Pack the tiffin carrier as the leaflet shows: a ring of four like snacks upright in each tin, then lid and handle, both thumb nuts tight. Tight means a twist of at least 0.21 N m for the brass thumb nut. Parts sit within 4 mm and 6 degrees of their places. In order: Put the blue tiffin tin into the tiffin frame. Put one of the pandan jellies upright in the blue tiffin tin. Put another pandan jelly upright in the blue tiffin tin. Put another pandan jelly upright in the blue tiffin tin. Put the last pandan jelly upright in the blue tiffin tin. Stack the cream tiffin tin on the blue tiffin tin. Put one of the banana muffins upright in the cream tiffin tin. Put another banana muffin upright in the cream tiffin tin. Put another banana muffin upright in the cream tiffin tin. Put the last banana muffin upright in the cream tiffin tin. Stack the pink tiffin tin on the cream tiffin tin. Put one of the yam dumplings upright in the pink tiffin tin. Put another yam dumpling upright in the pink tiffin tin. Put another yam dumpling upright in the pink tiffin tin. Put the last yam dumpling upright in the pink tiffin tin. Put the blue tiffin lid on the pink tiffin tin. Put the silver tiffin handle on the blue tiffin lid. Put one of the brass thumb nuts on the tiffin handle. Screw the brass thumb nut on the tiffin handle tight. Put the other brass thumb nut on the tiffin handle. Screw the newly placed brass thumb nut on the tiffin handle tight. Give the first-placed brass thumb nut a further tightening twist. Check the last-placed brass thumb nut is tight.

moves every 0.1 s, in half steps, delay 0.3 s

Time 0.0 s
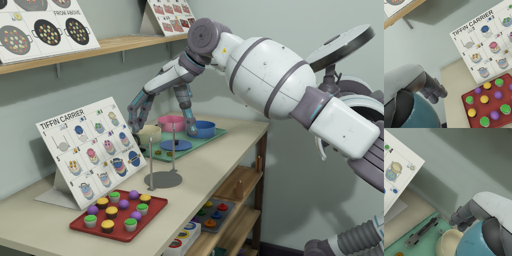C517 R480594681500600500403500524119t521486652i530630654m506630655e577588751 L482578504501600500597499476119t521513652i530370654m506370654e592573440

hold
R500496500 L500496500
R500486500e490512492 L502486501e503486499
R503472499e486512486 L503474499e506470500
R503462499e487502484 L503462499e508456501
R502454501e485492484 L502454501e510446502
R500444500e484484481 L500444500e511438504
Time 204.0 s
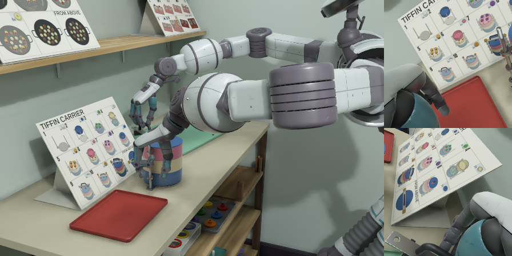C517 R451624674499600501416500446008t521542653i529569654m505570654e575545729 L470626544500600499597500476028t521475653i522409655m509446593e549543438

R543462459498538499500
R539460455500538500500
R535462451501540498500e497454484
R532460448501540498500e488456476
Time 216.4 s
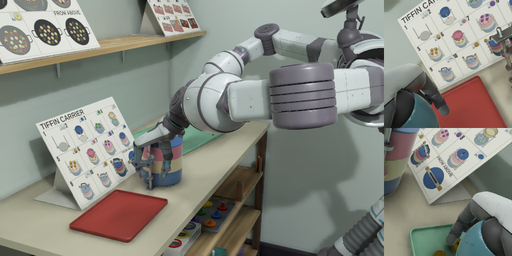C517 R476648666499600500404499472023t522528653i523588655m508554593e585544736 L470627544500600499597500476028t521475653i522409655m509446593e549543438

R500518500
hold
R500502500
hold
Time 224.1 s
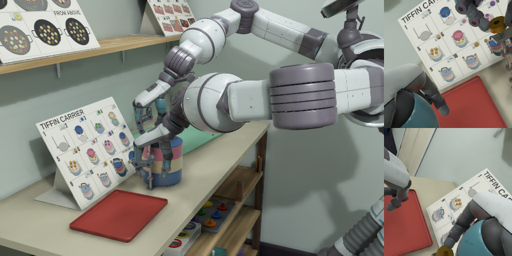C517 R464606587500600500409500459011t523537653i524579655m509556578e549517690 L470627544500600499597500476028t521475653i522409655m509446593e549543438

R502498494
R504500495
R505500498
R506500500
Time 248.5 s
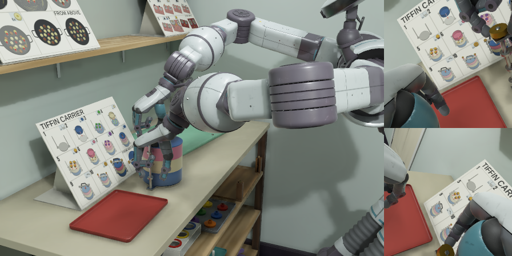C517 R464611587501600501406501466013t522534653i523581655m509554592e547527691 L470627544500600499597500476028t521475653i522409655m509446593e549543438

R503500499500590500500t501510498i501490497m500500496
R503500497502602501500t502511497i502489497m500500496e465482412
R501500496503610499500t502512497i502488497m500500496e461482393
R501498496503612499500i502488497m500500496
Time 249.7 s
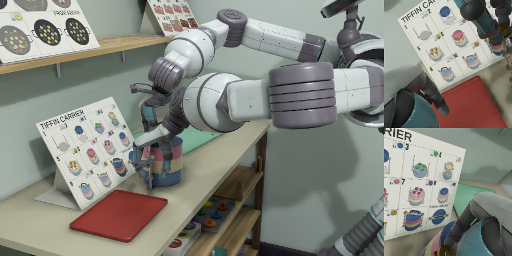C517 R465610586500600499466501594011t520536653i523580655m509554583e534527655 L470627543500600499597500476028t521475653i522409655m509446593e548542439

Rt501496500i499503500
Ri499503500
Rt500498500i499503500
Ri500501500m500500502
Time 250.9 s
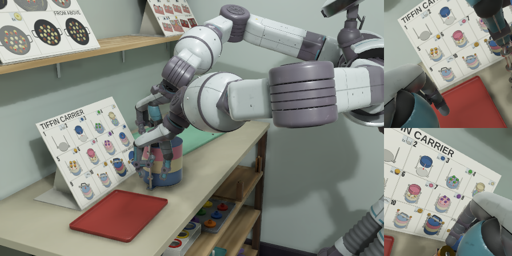C517 R464610586501600501426500568019t521530653i522585655m509554591e537523665 L470627544500600499597500476028t521475653i522409655m509446593e548542439

R499502504496408500500t501503500i501496500
R499500502496410500500t501504500i501495500e531508565
R497496501496430500500i501495500e523484534
R496494500497464501500t500503501i500497500
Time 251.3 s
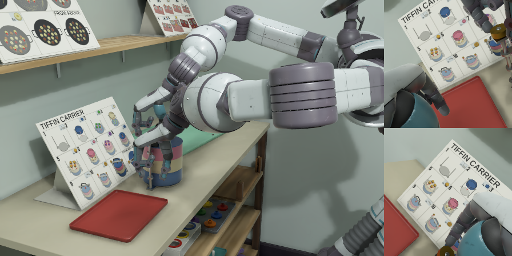C517 R464610586500600501400500506020t521530653i522585655m509554593e543524683 L470627544500600499597500476028t521475653i522409655m509446593e549543438

R501504498498510499500t500503501e497516503
R503504499498552499500t500501500i500497499e484550498 Le499504497
R503502499498580499500t501506498i501492498m500500497
R503500499500598500500t502509497i502489497m500499496
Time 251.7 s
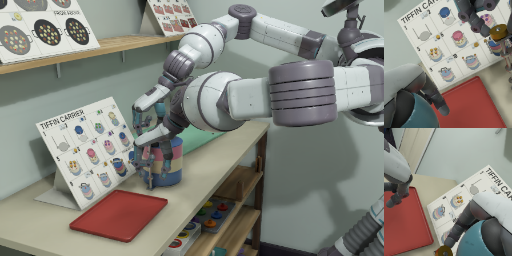C517 R463610587500600501408500460013t521534653i523581655m509555593e547523691 L470627544500600499597500476028t521475653i522409655m509446593e548542439

R501498496502608501500t501508498
R502498494502612501500t502509498m500500496e457494392
R502498494504612500500t503510497i501490497m500500496
R502498494504610500500t504511497m500500496e464496380
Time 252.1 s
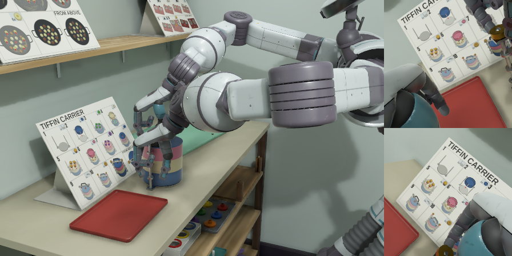C517 R464610587501600498402501518011t521535653i524578654m509554590e543529686 L470626544500600499597500476028t521475653i522409655m509446593e548542439

R502498494504606500500t503509498i501491498e472498387
R502496494504576500500t501502500i501497500m500500501
Rt500499500i501500500m500500503
R500498500503468499500i500500499
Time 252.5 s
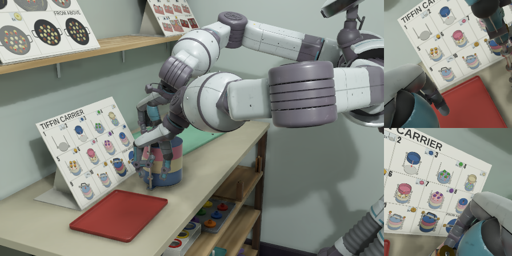C517 R464610587500600498437502577010t520536652i524578654m509554585e535529665 L470627544500600499597500476028t521475653i522409655m509446593e548542439

R499498502502416501500t500497500m500500501e521472568
R500498504500390500500i500499499
R501498503500384500500t500496500i500502500e537486612
R499498502497384501500i500502500e542498616
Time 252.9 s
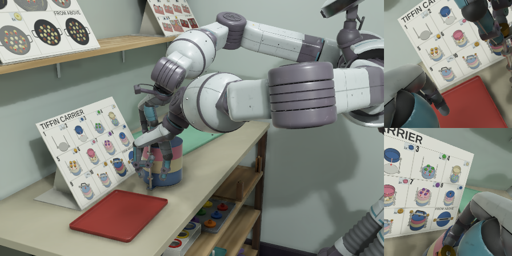C517 R464610586500600499449501586012t520535652i524581655m509554587e534529658 L469627543500600499597500476028t521475653i522409655m509446593e548542439

R497500501497384501500t502501501i499503501m499500506
R499502504496394500500t502504501e539520596
R499500504496404500500e533492566
R497494501495426502500t500501500i500497500m500501501e526470533 Le498506499
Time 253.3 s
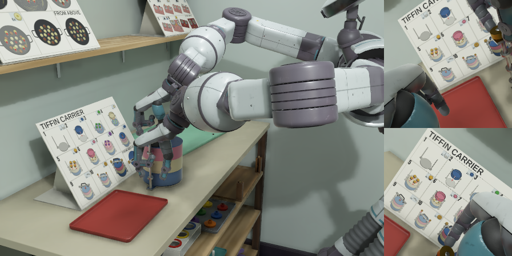C517 R464610586501600501405500531017t520531652i524582654m509554587e540526678 L470626544500600499597500476028t521475653i522409655m509446593e549542439

R496494499495460502500t500505499i501492499m500501499
R501502498496504499500t501510497i502487497m501500496
R500500500498546499500t501514496i502486496
R502500501500574500500t501512497i501489497m500500496
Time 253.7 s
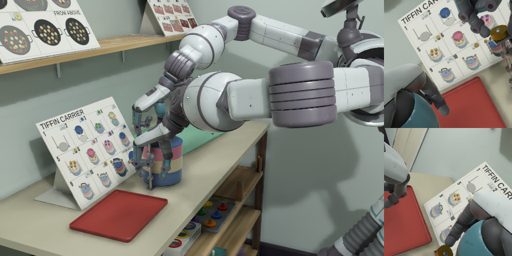C517 R463610587500600501407500464014t522534653i523584655m508554593e547524691 L470626544500600499597500476028t521475653i522409655m509446593e549542439

R503500499500592500500t502513497i501489497m500500496
R501498498500606500500i501488497m500500496e467482413
R501498496503612499500t502512497m500500496
R501498496504612500500t502511497i501490497m500500496e462492381
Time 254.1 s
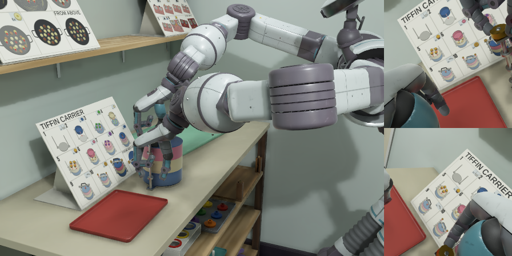C517 R464610587500600499400500495010t521537653i524579654m509554588e546523687 L470627544500600499597500476028t521475653i522409655m509446593e549543438

R501500496504612500500t502510498i501492498m500500496
R501498496504610500500t502508498i501494498e469516390
R500498496504582500500t501503499i500497499m500500501
R500498496504546500500t501500500i500499500
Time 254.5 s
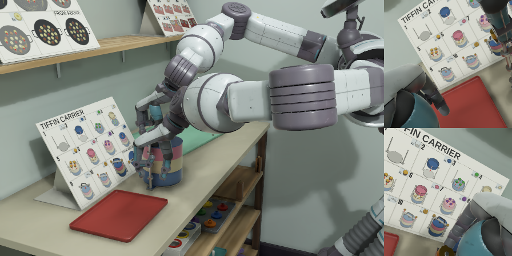C517 R464610587500600498420502560010t520537653i523578654m509554584e539521669 L470627544500600499597500476028t521475653i522409655m509446593e549543438

R501500498503520499500t501499500i500499500
Rt501499500i500500499m500500501
Rt500499500i500500499
Rt500497500i500502500
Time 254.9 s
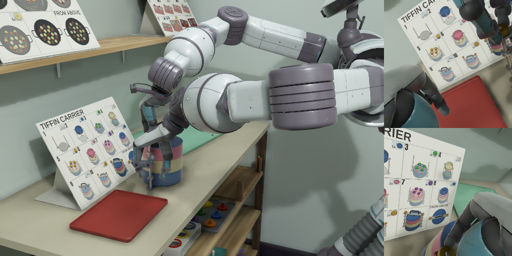C517 R464610586500600499466501594011t520536653i523580655m509554583e534525653 L470627543500600499597500476028t521475653i522409655m509446593e548543438

Rt500496500i499504500
R500498500
R499482502
R499462502t501498500m500500503
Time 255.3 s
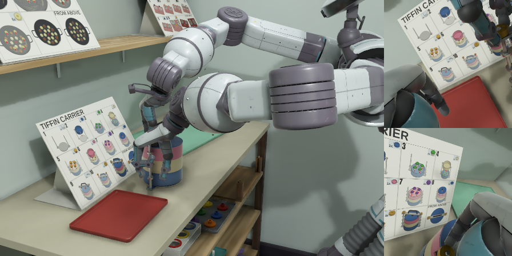C517 R465610586500600499469501595014t520534653i523582654m509554584e534525652 L470627544500600499597500476028t521475653i522409655m509446593e549543438

R499438513500496500500t501497500i500502500m500500507e514460514
R500424528500492500500i500502500m500500507 L502498501t500499500i500501500
R498432555500484500500m500500506 L507488511500506506500t500495500i500504500
R499458581500478500500i500501500 L510476525501514515500t500492500i500508500
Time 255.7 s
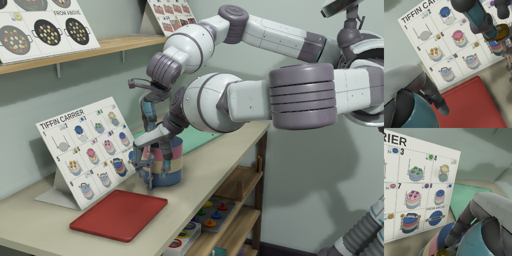C517 R464605586500600499469501595019t520531653i523585654m509554585e534523652 L470627544500600499597500476028t521475653i522409655m509446593e549543438

R499490600501474498500e533482598 L515474540502520522500t500490500i501510500
R496512606500472500500e538492604 L518476549503522525500t500489500i501511500
R496526606500472500500e538506604 L520478550503522527500t500499500i500503500e501504498
R499534604500472500500e541514605 L520482550505522526500t500492498i501509498m500500498e499506497
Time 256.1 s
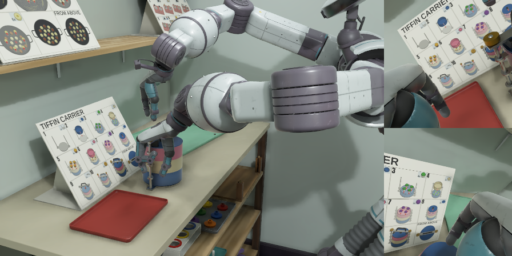C517 R464594596500600500459500591022t521529653i523587654m509554592e539515664 L471624546495600499596505472022t521471653i522413655m509446593e549543438

R498536602500472500500e544514598 L519482552507524526500t500499500i500502500m500500501e500510500
R499544598498472499500e547522597 L521486553510524525500t500497500i500503500m500500501
R499548598498472499500e547526590 L521486553510524525500t500499501
R500550596500472500500e550528587 L519488552512524526500t501492498i501508498m500500498
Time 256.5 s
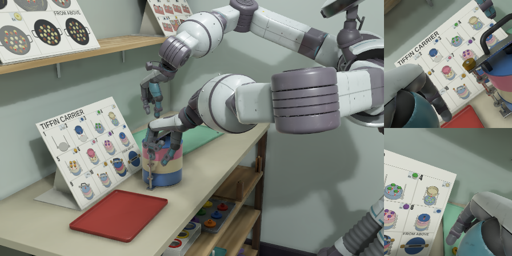C517 R464599621500600500439500579022t521529653i523588654m509554592e547515685 L474619558474597505586525456007t521462653i524424654m509446592e550544437

R501556594499472502500e549534580 L519492552512524524500t500501500i500499500m499500500
R500558592499472502500e551540579 L518492549513524522500t500498500i500501500m499500500
R500562590499472502500e549540570 L517490551515524523500t500493499i501505499m500500498
R502570584500472500500e548542565 L519496552518524522500t501485496i502513496m501500496
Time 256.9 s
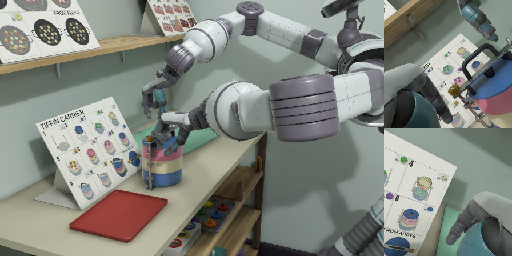C517 R464607639501600500426500567022t521529653i523588654m509554592e557520704 L477615568460590515573541445003t522459653i524426654m509446593e549548437

R500576575498472499500e541544556 L517494551518524522500t499503501i499497501m500500501
R501586566497472501500 L515496551518524522500t499508502
R500594551499472502500 L513496550520524520500m500500503
R499592536499474502500e514546520 L513496552521524519500
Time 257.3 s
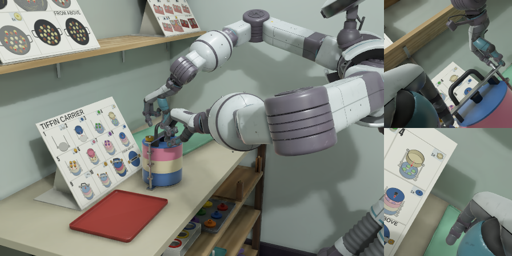C517 R464621658501600501414500550022t521529653i523588654m509554592e567528719 L480613580450581532555557439000t522451651i525433653m508446590e548554438

R501580520499482502500 L515502551521524517500i500499500
R500556506499490502500 L513506550521524517500
R502538501 L511520534517518513500
L505520521512512507500
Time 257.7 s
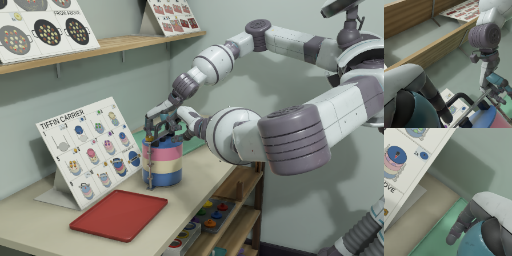C517 R464641670501600501405501530022t521529653i523588654m509554592e573539726 L484611593446566552533573440004t521459653i524425655m509446593e546564440

L502516507507506503500
hold
L500502500
hold
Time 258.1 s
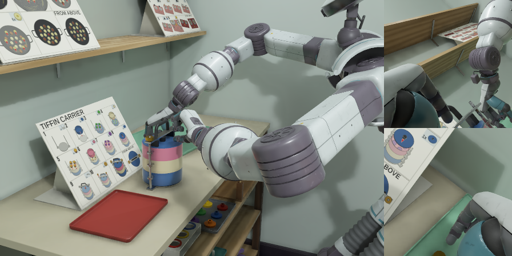C517 R464647670500600500404500527022t521529653i523588654m509554592e573543727 L486613600449556565520581445004t521459653i524425655m509446593e546575443

hold
L499508502
L499516502
L499518502
L499512502
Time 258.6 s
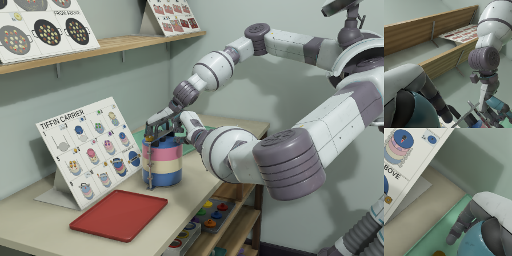C517 R464647670500600500404500528022t521529653i523588654m509554592e573543727 L486614600449556565520582446004t521459653i524425655m509446593e546577443

L499510502t501504501
Lt501506501
Lt502508502
Lt502510502
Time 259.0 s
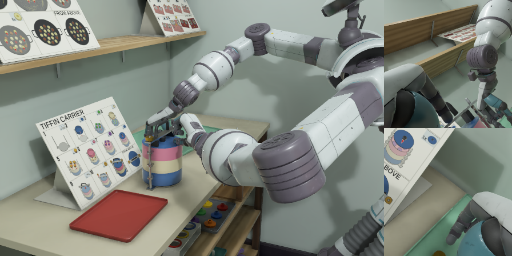C517 R464647670500600500404500528022t521529653i523588654m509554592e573543727 L486616600449556565520582446000t520455652i524425655m509446593e546579443

Lt502511503
Lt502512503
R498502499 Lt502513503
R497512501 L497510501t502513503
R497524501498498499500 L497512501t503514503
R497530501e494512498 Lt503515503
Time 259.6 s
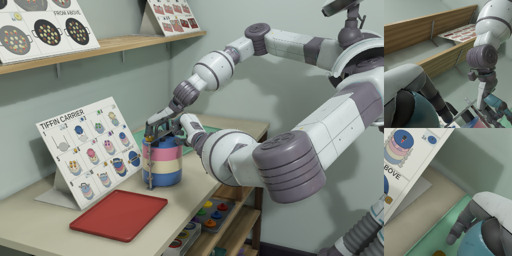C517 R464647670500600500404500528022t521529653i523588654m509554592e573543727 L486616600449556565520582446000t521454652i524425655m509446593e546579443

R497528501 Lt503516503
R497518501 Lt502517504
Lt502519504
Lt502520504
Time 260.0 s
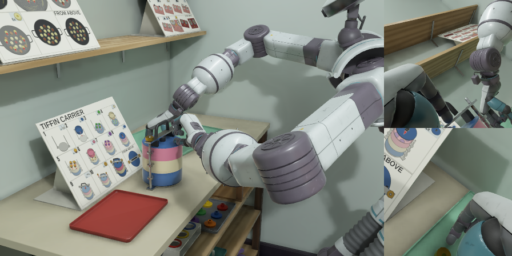C517 R464651670500600500404501527022t521529653i523588654m509554592e572545726 L486616600448555565520582446000t521454652i524425655m509446593e546579443

Ri500501501 Lt502520504
Rt501503501i500497501 Lt502521504
Rt500504500i500496500 Lt502522504
R498502499i500494500 Lt502522503
Rt500504500i501493500 Lt502523503
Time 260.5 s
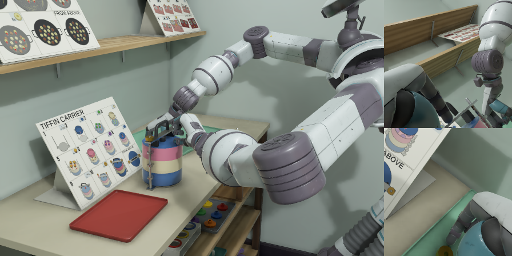C517 R464653670500600500404500527022t521529653i523588655m509554592e571547726 L486616600448555565520582446000t522455652i524425655m509446593e546579443

L499514502t502523503
Rt500503501i501494500 L499512502t502524503
Rt500504500i501493500 Lt502524504
Rt500501500i500498500 Lt502524504
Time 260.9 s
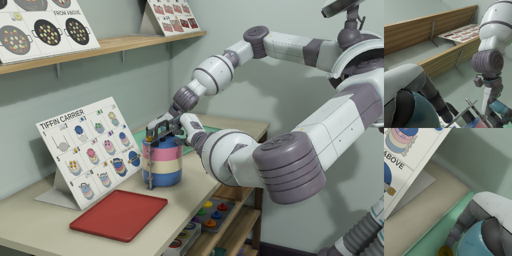C517 R464653670500600500404500527014t521533653i523581655m509554592e571547726 L486616600448555565520582446001t521456652i524425655m509446593e546579443

Rt501504499i501494498
Rt501508498i501491497m500500497 L498512499t503524503
Rt501512497i502487496m500499496
Lt502524503
Rt501512497i502487497m500500496
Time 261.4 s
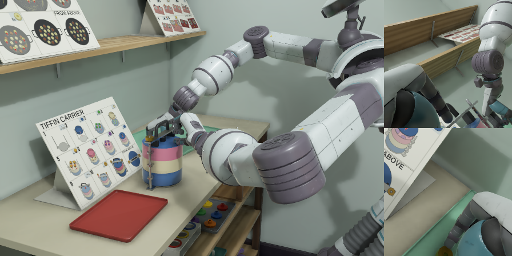C517 R464653670500600500404500527012t521535654i523579656m509554593e571546726 L486615600448555565520582446003t521458653i524425655m509446593e546579443

Rt501512497m500500496 L500514500
Rm500500496 L500512500
Rm500500496
hold
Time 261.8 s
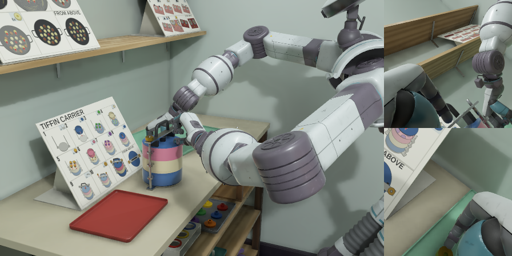C517 R464653670500600500404500527010t521536653i524578655m509553588e571547726 L486615600448555565520582446004t522459653i524425655m509446593e546579443

R498492499m500500496 Lt501522502
R498480499
R502464490500494500500 L498512499t501521502
R509458476500486500500m500501498e509468504
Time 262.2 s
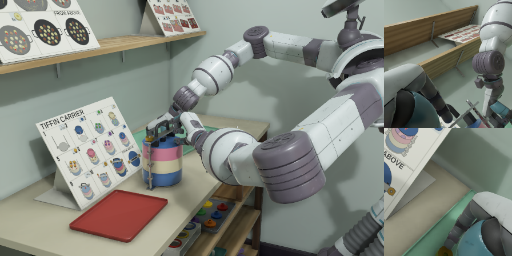C517 R464653670500600500404500527010t521536653i524577655m509554583e571546726 L486615600448555565519582446005t522461654i524425655m509446593e546579443

R516446459500478500500e508462501 Lt501520502
R519434445500472500500e512456502 L500514500t501519502
R524426436500468500500i502487496m500502499e511454500 Lt501518502
R525424435499468497500e513452501
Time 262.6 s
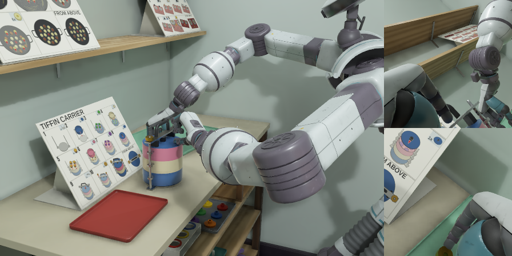C517 R464648669500600500403500524010t521536653i524577655m509554580e573543727 L486614600448555565520582446006t522462654i524425655m509446593e546579443

R527424435499468497500e510452495 Lt501517502
R522422436498466499500e512450496 L497512501t501517502
R524424436498466499500e509454493 Lt501516502
R524424436499468497500e509456493
